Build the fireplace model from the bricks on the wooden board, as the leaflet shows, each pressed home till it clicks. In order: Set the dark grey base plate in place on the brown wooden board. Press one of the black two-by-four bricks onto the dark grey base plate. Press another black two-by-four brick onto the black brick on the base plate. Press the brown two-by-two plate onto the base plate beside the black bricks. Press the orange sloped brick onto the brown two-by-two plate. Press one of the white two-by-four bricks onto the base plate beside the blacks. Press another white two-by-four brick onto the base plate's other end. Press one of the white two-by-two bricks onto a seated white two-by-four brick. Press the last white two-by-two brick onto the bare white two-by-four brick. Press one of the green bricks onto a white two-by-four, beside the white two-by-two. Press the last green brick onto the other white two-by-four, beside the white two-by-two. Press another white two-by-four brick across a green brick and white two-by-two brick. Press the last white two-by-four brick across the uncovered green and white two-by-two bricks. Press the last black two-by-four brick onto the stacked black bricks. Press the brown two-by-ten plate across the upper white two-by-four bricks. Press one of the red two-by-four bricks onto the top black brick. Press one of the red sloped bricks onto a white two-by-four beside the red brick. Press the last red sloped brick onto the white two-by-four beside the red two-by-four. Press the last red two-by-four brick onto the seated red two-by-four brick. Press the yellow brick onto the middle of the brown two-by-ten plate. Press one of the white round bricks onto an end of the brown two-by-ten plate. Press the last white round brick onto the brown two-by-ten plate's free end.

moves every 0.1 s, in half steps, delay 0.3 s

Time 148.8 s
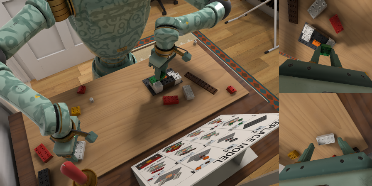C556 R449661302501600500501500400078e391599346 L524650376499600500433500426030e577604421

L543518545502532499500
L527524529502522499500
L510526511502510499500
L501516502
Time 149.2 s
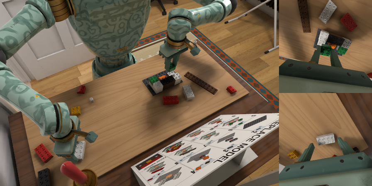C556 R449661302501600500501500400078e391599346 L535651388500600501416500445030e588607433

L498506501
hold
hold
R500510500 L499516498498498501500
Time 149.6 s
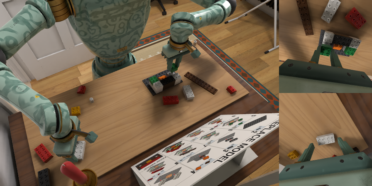C556 R449661302501600500501500400078e391599346 L538655390500600502413501451030e590612437

R500520500 L501530496496498501500
R500522500498498501500 L502524495
R500520500 L502510495
R498520501500500500500 L499506498
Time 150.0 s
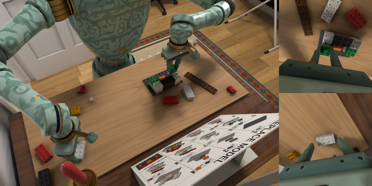C556 R449662302501600500501500400078e391599346 L538658390500600501413500451030e590613437

R499518503 L500510500
L500518500
L500522500
L500520500
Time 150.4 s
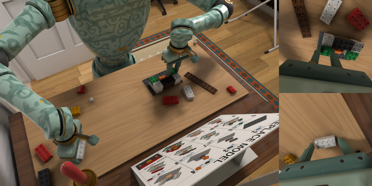C556 R449667302500600500502500400078e391602346 L538661389499600500413499451030e590617438

R501502497
L501510502
L501504502
hold
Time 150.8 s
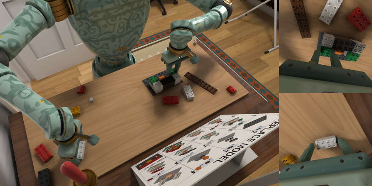C556 R449668302500600500502499400078e391602346 L538662389499600500413499451030e589618438

hold
hold
hold
L500500500
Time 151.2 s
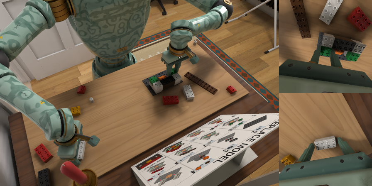C556 R449668302500600500502500400078e391602345 L538662389499600500413499451030e589618438

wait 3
R499498503500500500460 L501500502500500500510
R499498503500500500460 L501500502500500500509
R500498500500500500460
R500500500500500500490
R501490504500500500490 L498488501
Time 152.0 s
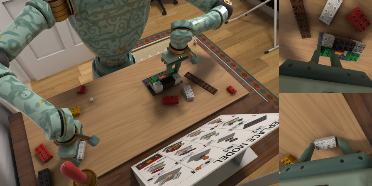C556 R449668302500600500502500400063e391602345 L538662389499600500413499451030e589618438

R506462506500500500490 L498466501
R519444519500498500500 L507448496
R541450545500492500500 L526446478
R562460563500486500500 L544456462
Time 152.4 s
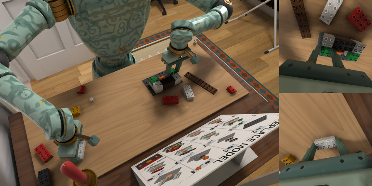C556 R449667302500600500502500400062e391602345 L538661389499600500413499451039e590617438

R571468571500486500500 L557474449
R571474573502486499500 L564488440
R571478573502486499500 L566498439
R572480575502486499500 L566506439
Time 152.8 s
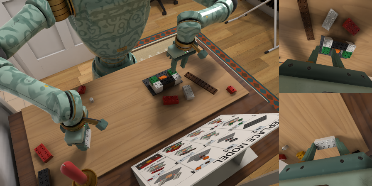C556 R457657311500600499507499400062e393597345 L543651384499600500413499451039e590609437

R572482575502486499500 L566512439
R571484573500486500500 L560518446e477526476
R571484573500486500500 L547522459
R572486575502486499500 L531522473
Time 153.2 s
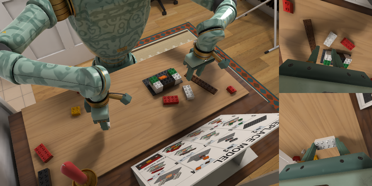C556 R473652327500600499518499402062e402595342 L558650371498600501413499451039e588610434

R572490575502484499500 L513512487
R572492575499484498500
R572492575499486498500
R572496575502486499500
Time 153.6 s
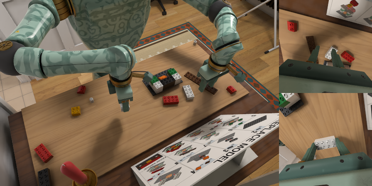C556 R487649341500600499527499404062e417593341 L568653361498600500413499451039e584614429

R572502575502486499500
R569508572499486498500
R562516563499486498500
R546524548501488497500
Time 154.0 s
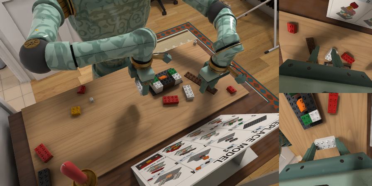C556 R505647360500600500539500408062e435593342 L569654360499600500413499451039e584614429

R523526524
R504522505
R498512501500500500500
hold
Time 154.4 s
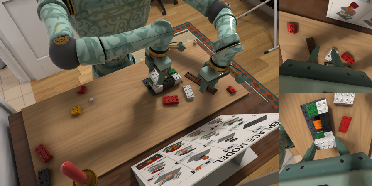C556 R518650372500600500548500412062e451595347 L569654360499600500413499451039e584614429

hold
hold
hold
R497502499
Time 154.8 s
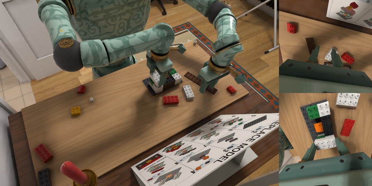C556 R519654374500600500549500413062e452597347 L569654360499600500413499451039e584614429

R497508497
R499510498
R500510500
R500520500
R498528501
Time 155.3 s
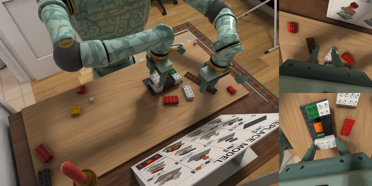C556 R519655373500600500549500413062e451597347 L569654360499600500413499451039e584615429

R498530501
R498522501
R498512501
R498504501
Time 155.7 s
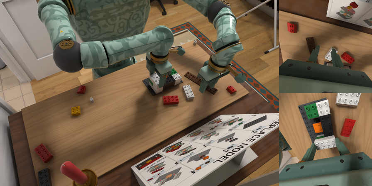C556 R519657373501600500549499413063e451598347 L568654361499600499413499451039e584614429

R498502501
hold
hold
hold
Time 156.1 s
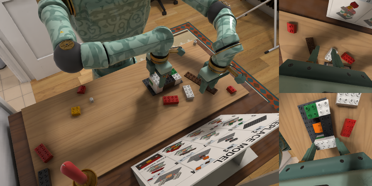C556 R519657373501600500549499413062e452598347 L569655360499600500413499451039e584615429

R498500501500500500510
R498500501500500500509
hold
R499500503
R499494503
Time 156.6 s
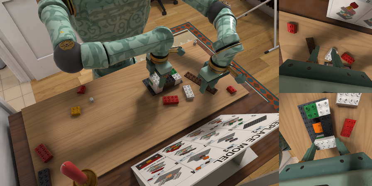C556 R519657373501600499549499413068e451598347 L569654360499600500413499451039e584615429

R501468502
R500442500500506500500
R500456500500542500500e500488500
R498486501501580502475e502516499
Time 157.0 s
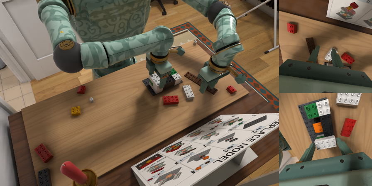C556 R519656373500600500549500413071e451598347 L569654360499600500413499451039e584614429

R498500501501596502500e502524499
R501500502500600500500
R499500503498600501500
R499500503498598501500
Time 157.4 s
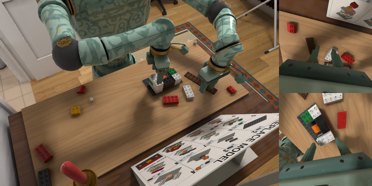C556 R519649373500600500510500401051e451596347 L569655360499600500413499451039e584615429

R500500500500598500500
R500500500500600500500e503530501
R498498501498600501500
R499498503498598501500
